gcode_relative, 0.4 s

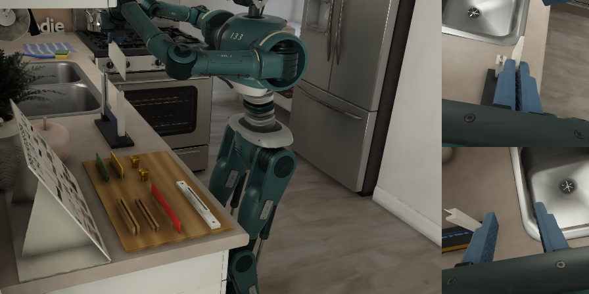R 406 -416 276, 75 0 -66, 0 -100 0, 43. L 451 -231 332, 0 -70 -72, -100 0 -1, 3. Base. Camera 880 1464 696, -42 -81 -40, -90 44 6

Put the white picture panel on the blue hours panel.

T2 G91 G1 X18.9 Y0.7 Z-16.4 A0.4 B0.5 C0.0 S0.0
